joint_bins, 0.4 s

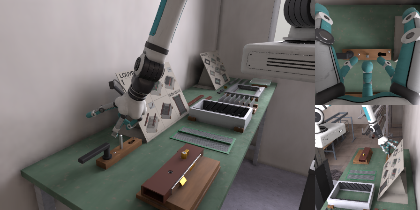R joints -50 51 109 -100 19 -79, 486 389 103, 48 9 -87, -59 -70 -39, 96, tips 0 -113 134, 103 -33 137, 20 28 147, 12 -17 93, -33 -11 147. Torso joints 883. Base. Camera -66 808 423, 63 -70 -32, -74 -67 1

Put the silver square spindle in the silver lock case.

128 143 120 110 129 147 155 128 128 128 128 128 128 128 128 128 128 128 128 128 128 128 128 128 128 128
